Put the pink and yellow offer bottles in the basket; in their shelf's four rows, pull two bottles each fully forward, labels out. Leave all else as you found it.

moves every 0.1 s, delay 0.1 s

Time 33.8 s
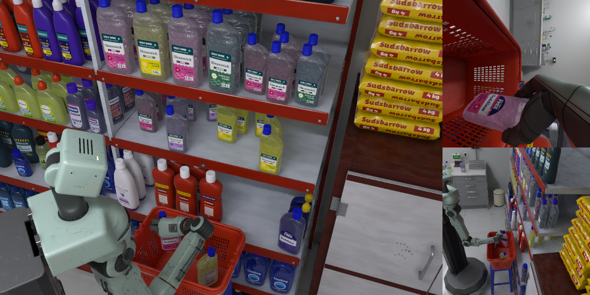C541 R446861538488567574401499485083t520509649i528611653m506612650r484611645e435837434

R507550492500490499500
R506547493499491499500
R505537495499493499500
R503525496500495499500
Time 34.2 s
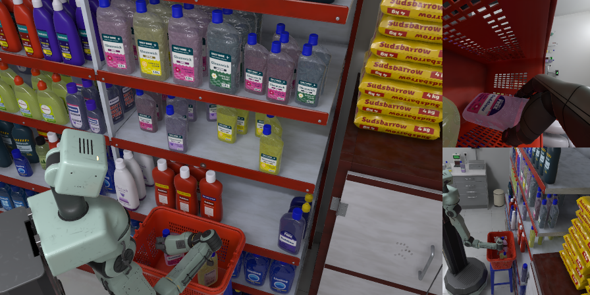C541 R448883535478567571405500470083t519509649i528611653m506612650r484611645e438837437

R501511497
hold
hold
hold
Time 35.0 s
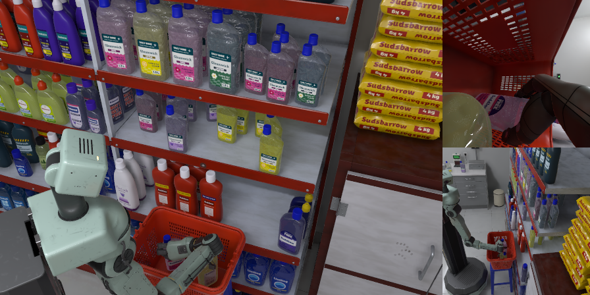C541 R449889534476567570406500467083t519509649i528611653m506612650r484611645e439836439

R501504499
R501504500
R500504500
R499504499
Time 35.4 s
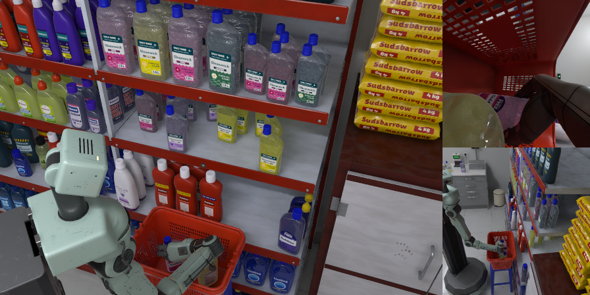C541 R449891534476567570406500467083t519509649i528611653m506611650r484611645e440836439

R499505498
R500498499
Rt502529497m502485499
hold
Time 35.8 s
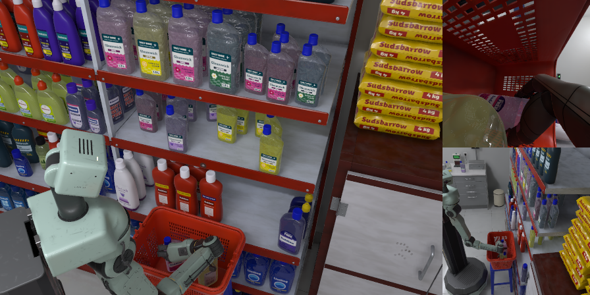C541 R449891534476567570405500467083t519509649i527611653m505611650r484611645e440836439

hold
hold
hold
R499500500t500518499i499495501m500491500
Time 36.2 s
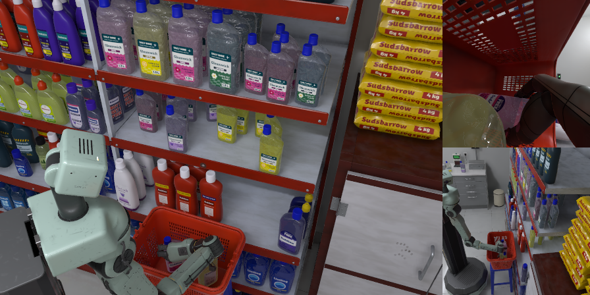C541 R449891534476567570406500467083t520509649i528611653m506611650r484611645e440836439

Rt500503500i500499500m500498500
Rt500499500i500501500m500501500r500501500
Ri500501500
Rt499502500i500502499m500502500r500502500
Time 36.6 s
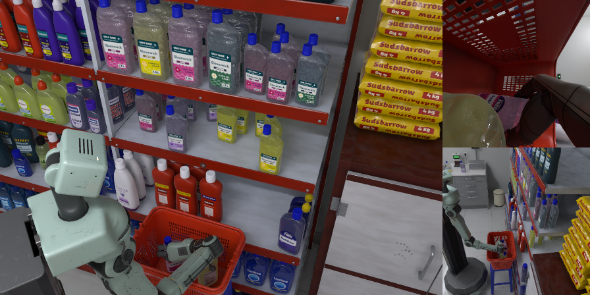C541 R449891534476567570406500467088t520505649i528611653m506612650r484611645e440836439

Rt500502500r500502500
Rt500499500m500504500r500505500
Rt499491500i500509498m500508500r500510500
Rt499486499i500515496
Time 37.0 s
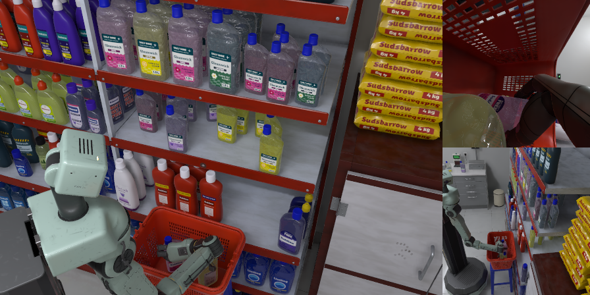C541 R449891534476567570406500467091t520502649i528610653m506615650r484615645e440836439

Rt499486498i500516496
Rt500494499i500508497m499502499
Rt500500501i500504499
R499496500500501500500
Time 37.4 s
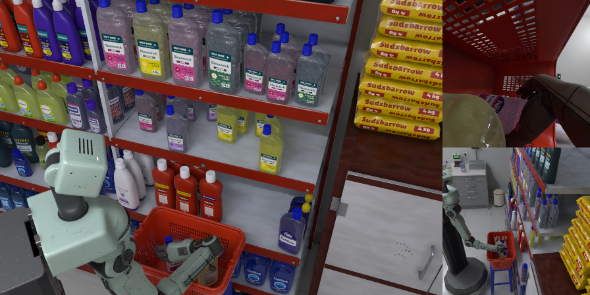C541 R449891534476567570406500467115t519488648i528624649m506621650r484622645e440836439

R497487501501503501500
R495479502502506501500
R493475503502507501500
R491471503503508501500
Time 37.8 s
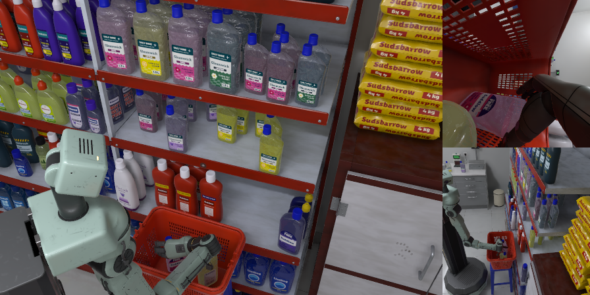C541 R447885535480565573404500473114t519490648i528625649m505622650r484622645e437837436

R490464505504511501500
R489458506505513501500t500504500i500495501m500497500r500497500
R488453507505513501500t500508500i500491501m500493500r500494500
R488450509506514501500t500510500i500489500m500490500r500491500
